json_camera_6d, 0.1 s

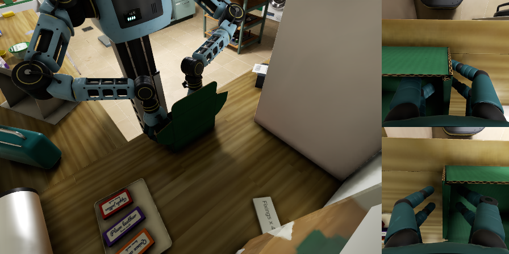R -120 30 793, 15 72 68, 77 -52 38, 40, tips 19 -28 131, 19 28 131, -19 29 131, -19 -29 131. L 39 -70 888, 15 72 68, 79 -50 36, 3, tips 19 11 127, 19 -7 127, -19 -7 127, -19 11 128. Base. Camera 656, -6 -65 -76
{"right": {"position": [-0.120, 0.030, 0.793], "rotation": [-0.623, -0.463, 0.630, 0.767, -0.520, 0.376], "gripper": 0.040, "thumb": [0.019, -0.028, 0.131], "index": [0.019, 0.028, 0.131], "middle": [-0.019, 0.029, 0.131], "ring": [-0.019, -0.029, 0.131]}, "left": {"position": [0.039, -0.070, 0.888], "rotation": [-0.601, -0.476, 0.642, 0.785, -0.502, 0.362], "gripper": 0.003, "thumb": [0.019, 0.011, 0.127], "index": [0.019, -0.007, 0.127], "middle": [-0.019, -0.007, 0.127], "ring": [-0.019, 0.011, 0.128]}, "base": [0.000, 0.000, 0.000]}

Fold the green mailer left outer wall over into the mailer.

{"right": {"position": [-0.120, -0.001, 0.759], "rotation": [-0.623, -0.469, 0.626, 0.766, -0.527, 0.367], "gripper": 0.036, "thumb": [0.019, -0.026, 0.131], "index": [0.019, 0.024, 0.130], "middle": [-0.019, 0.025, 0.130], "ring": [-0.019, -0.025, 0.130]}, "left": {"position": [0.039, -0.070, 0.888], "rotation": [-0.600, -0.477, 0.643, 0.786, -0.503, 0.360], "gripper": 0.000, "thumb": [0.019, -0.008, 0.116], "index": [0.019, 0.021, 0.108], "middle": [-0.019, 0.023, 0.106], "ring": [-0.019, -0.024, 0.102]}, "base": [0.000, 0.000, 0.000]}
